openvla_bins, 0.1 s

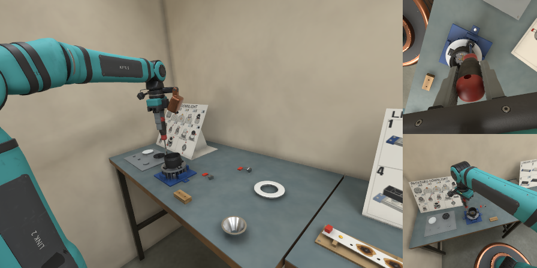R -174 -35 823, 8 96 28, 19 -29 94, 31. Camera 399, -11 -95 -28

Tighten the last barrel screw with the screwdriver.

128 128 129 134 167 139 50
